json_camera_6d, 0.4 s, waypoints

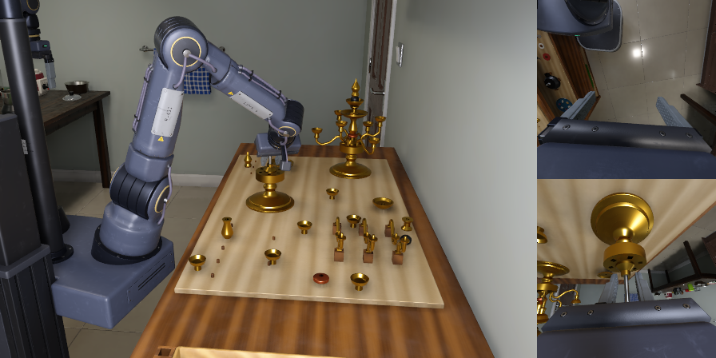R 6 -51 1346, -19 41 89, -96 9 -25, 30. L -686 -284 1432, 0 93 36, -94 -13 33, 110. Base. Camera 581, 0 -93 -36
{"right": {"position": [0.006, -0.051, 1.346], "rotation": [0.184, 0.906, -0.381, -0.965, 0.092, -0.246], "gripper": 0.030}, "left": {"position": [-0.686, -0.284, 1.432], "rotation": [-0.351, 0.335, -0.874, -0.936, -0.127, 0.327], "gripper": 0.110}, "base": [0.000, 0.000, 0.000]}

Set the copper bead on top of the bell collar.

{"right": {"position": [0.040, 0.017, 1.216], "rotation": [0.109, 0.861, -0.497, -0.990, 0.049, -0.133], "gripper": 0.030}, "left": {"position": [-0.687, -0.284, 1.431], "rotation": [-0.351, 0.336, -0.874, -0.936, -0.127, 0.327], "gripper": 0.110}, "base": [0.000, 0.000, 0.001]}
